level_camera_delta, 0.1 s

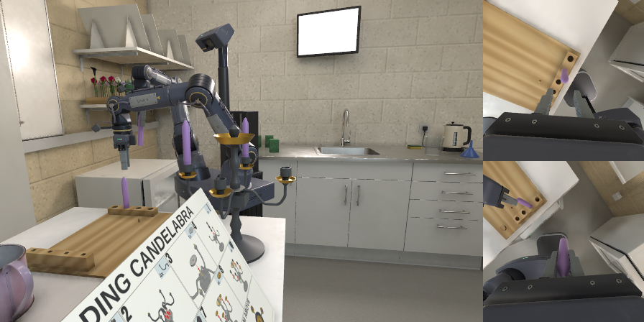R -455 88 1283, -8 99 -8, -72 0 70, 20. L -443 227 1049, 0 100 0, -21 0 98, 40. Base. Camera 1330, 0 20 98, 100 1 0

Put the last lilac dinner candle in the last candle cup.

R501500500500500500480 L486506501499503501500 B500500500
